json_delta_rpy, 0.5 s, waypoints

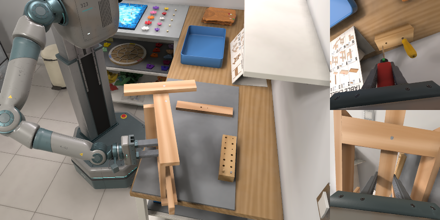R 713 -182 949, 65 76 0, 0 0 -100, 50. L 428 967 1011, 55 14 -82, -25 97 -1, 42. Base. Camera 1168 -672 1818, -48 52 -71, 74 68 -1

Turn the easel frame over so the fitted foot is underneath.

{"right": {"position": {"x": -0.4, "y": 0.2, "z": 2.1}, "rotation": {"roll": 0.2, "pitch": -0.2, "yaw": -0.1}, "grip": 0.31}, "left": {"position": {"x": 8.7, "y": 24.3, "z": -10.2}, "rotation": {"roll": 0.5, "pitch": 0.1, "yaw": 7.6}, "grip": 0.25}, "base": {"forward": 0.1, "left": 0.0, "turn_left": 0.0}}
